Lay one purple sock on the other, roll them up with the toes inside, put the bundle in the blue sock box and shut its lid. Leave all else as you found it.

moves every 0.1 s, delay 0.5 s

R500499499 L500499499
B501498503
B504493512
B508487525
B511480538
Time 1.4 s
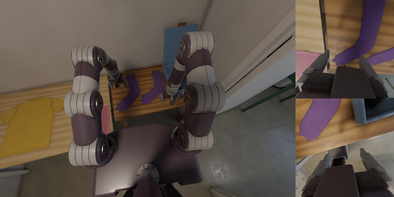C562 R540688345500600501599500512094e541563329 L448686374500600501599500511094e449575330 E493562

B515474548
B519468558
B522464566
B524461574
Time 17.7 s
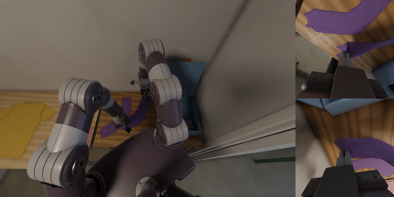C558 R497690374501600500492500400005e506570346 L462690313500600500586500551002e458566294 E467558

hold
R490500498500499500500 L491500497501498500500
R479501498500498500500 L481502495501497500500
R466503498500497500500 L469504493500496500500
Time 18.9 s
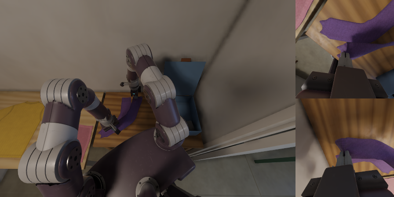C558 R475692374501600500500500400005e492575343 L442693309500600500581500558002e442567295 E467558

R482523504 L483521503
R484521503501500501500 L486519502
R487519502 L489517502
R491518502 L492516502
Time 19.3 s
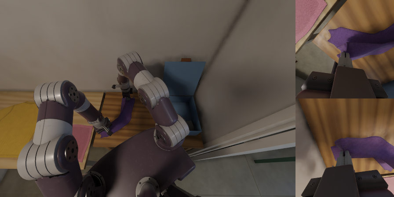C558 R461700374501600499502499400005e483585343 L431702310500600500580500560002e433576299 E467558

R493517501 L494515501
R495513501 L496513500
R497509501 L497509500
R499504503 L496504498
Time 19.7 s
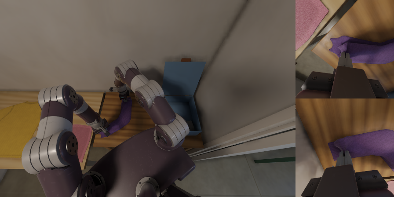C558 R454710376500600500502500400005e479596344 L425710312500600500580500560002e428584301 E467558

R500501505500500500531 L495501496501500500533
R500500508 L493500493
R500499510 L492498492
R500493509 L493493494
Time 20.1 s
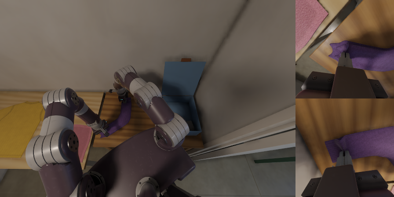C558 R452716377500600500503500400005e478602344 L423716312500600500580500560002e425590302 E467558

R500488505501500501497 L496489496
R500490502501500501490 L498491498
Le502498496
R501499499500500499510 Le502501496
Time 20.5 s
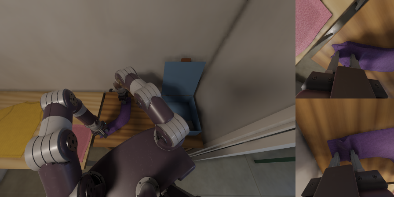C558 R452716380500600499502499400036e478605346 L420716310500600501580500560035e422590302 E467558

Le502501496
R500499499500500500500 Le502501496
L501499499
Le502501496
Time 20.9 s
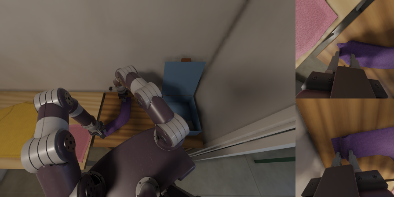C558 R452713382500600500503500400026e479603346 L418713309500600501580500560035e421587301 E467558

Le502501496
Le502501496
hold
hold
R501488496 L498491499
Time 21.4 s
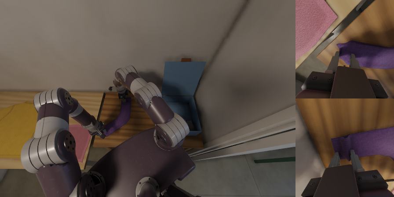C558 R452713382500600500503500400036e479603346 L419714309500600501580500560035e421587301 E467558

R501477493500500500514 L496483500
R499473490500499500500 L496480500
R498476487500498500500 L496481501
R498477487500498500500 L495482501500500500500
R498478487500497500500 L495481501
R494483481499488500500 L492475498
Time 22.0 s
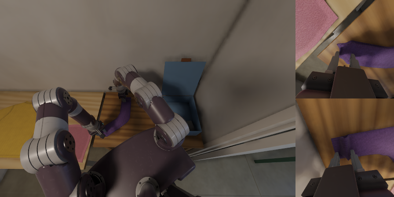C558 R452709381500600500502500400041e479598345 L418710309500600501580500560035e421584299 E467558

R490489473499475500500 L488469495500500500540
R486494467500467500500 L482469489500500500540
R484498464500465500500 L477474483500500499540
R483501463500466500500 L474481477500500499526
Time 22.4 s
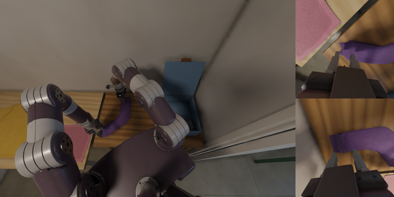C558 R451699376500600501506501400050e479588341 L416702310500600501580500559035e421577297 E467558

R483502463499466500500 L472486474
R483501464499466500500 L472489473
R484501464499466500500 L473491473
R484501463500465500500 L473490472
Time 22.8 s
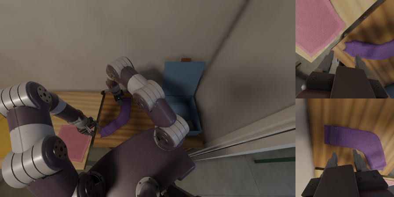C558 R445696363500600501546501411050e474583335 L408690306500600501581499559077e417566289 E467558

R484501463500465501500 L472490472
R484501464499466501500 L473490472
R484502464499466500500 L473490472
R484502464499466500500 L472490473
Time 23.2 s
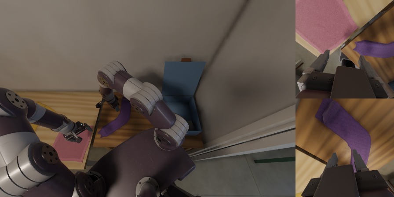C558 R438697348500600500583500445050e468582326 L397685296501600501581498559094e409561279 E467558

R484502464499466500500 L472491473
R484501464499467501500 L473491473
R485501465499467501500 L474490473
R487501470499471500500 L477491477
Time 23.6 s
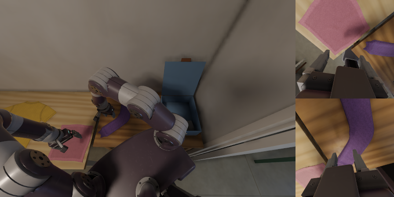C558 R430698333500600500600500493050e462582316 L385681285501600502581498559094e402558269 E467558

R490500478500479500500 L483493483
R495500487500488501500 L491496490
hold
hold
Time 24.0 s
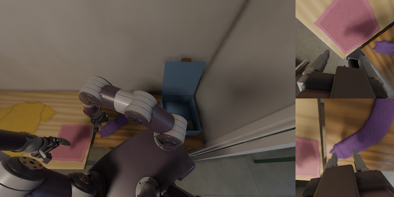C558 R423699318500600500591500542050e458583306 L373677273501600501581498559094e397556259 E467558

L501499500
hold
hold
hold
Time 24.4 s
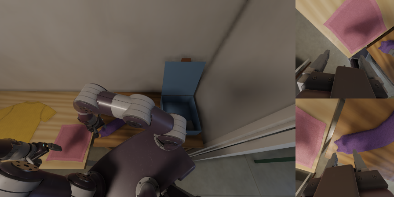C558 R420700312500600500580500560050e456584302 L368676269501600501581499559094e396556256 E467558

R502499500 L502499500
hold
L502499500
hold
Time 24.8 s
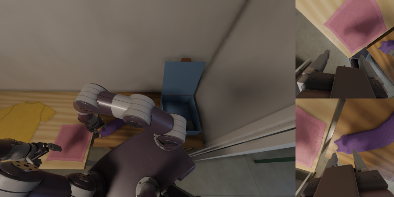C558 R420700312500600500581500559050e456584302 L368676269500600501581499559094e396556256 E467558

hold
R501511503
R501523505500499499500
R502528505
R502526504
R502523502
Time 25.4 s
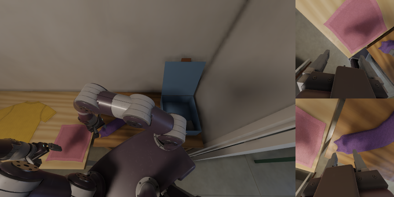C558 R420700312500600500581500559050e456584302 L368676269500600501581499559094e396556256 E467558

R501519501
R501514500
R501510500
hold
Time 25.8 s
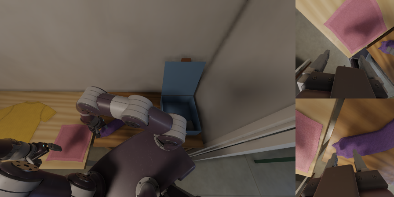C558 R420709313501600500580499560050e454593304 L368676269500600501581499559094e396556256 E467558

hold
hold
hold
R501503499
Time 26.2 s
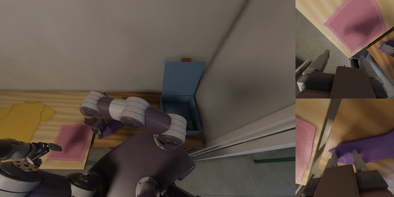C558 R420717314501600500580499560050e453599305 L368676269500600501581499559094e396556256 E467558

R501503499499500501490
R501503500499500501490
R502504500500501501490
R502504499500500501490
R502504499500500500490
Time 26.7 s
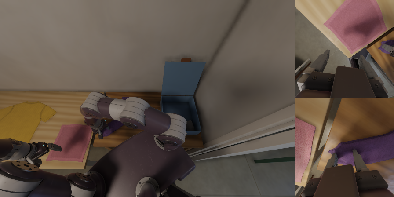C558 R420717314501600500580499560050e453599305 L368676269500600501581499559094e396556256 E467558

R502503499499500500490
R502503499499500501490
R502504499500500501490
R502504499500500500493
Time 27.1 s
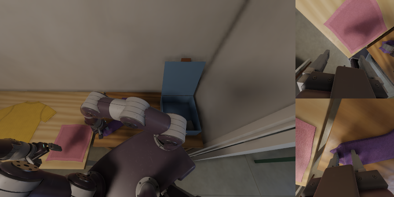C558 R420717314500600500581500559031e453599305 L368676269500600501581499559094e395556256 E467558

R502504499500500500493
hold
hold
R502504499499500500500
